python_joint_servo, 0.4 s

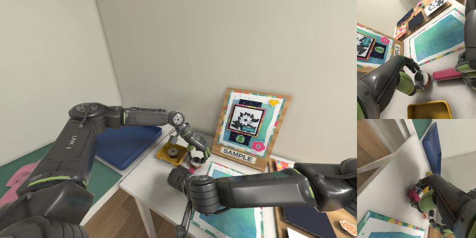R joints 96 1 -106 115 -140 57 -142, 355 161 21, 49 -3 -87, 6 100 0, 20, tips 15 29 124, 24 64 125, 6 64 125, -10 43 56, -22 42 51. L joints 102 49 -109 98 119 -48 -41, 484 150 47, 1 0 -100, -23 97 0, 42, tips 15 -18 124, 24 -76 126, 6 -75 125, -10 -39 65, -21 -39 59. Torso joints 301. Base. Camera 102 45 494, 76 40 -51, 47 -88 0
right.servo_j([1.668, 0.017, -1.851, 2.002, -2.437, 0.993, -2.472])
right.gripper.move(0.020)
right.move_thumb(0.015, 0.029, 0.124)
right.move_index(0.024, 0.064, 0.125)
right.move_middle(0.006, 0.064, 0.125)
right.move_ring(-0.010, 0.043, 0.056)
right.move_little(-0.022, 0.042, 0.051)
left.servo_j([1.780, 0.862, -1.910, 1.708, 2.085, -0.834, -0.716])
left.gripper.move(0.042)
left.move_thumb(0.015, -0.018, 0.124)
left.move_index(0.024, -0.076, 0.126)
left.move_middle(0.006, -0.075, 0.125)
left.move_ring(-0.010, -0.039, 0.065)
left.move_little(-0.021, -0.039, 0.059)
torso.move(0.301)
base.move(0.000, 0.000, 0.000)

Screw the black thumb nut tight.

right.servo_j([1.668, 0.017, -1.851, 2.000, -2.435, 0.992, -2.474])
right.gripper.move(0.006)
right.move_thumb(0.018, 0.051, 0.116)
right.move_index(0.022, 0.053, 0.122)
right.move_middle(0.005, 0.052, 0.120)
right.move_little(-0.021, 0.041, 0.051)
left.servo_j([1.996, 0.858, -2.175, 1.932, 1.573, -0.589, 0.255])
left.move_ring(-0.010, -0.040, 0.065)
left.move_little(-0.021, -0.039, 0.060)
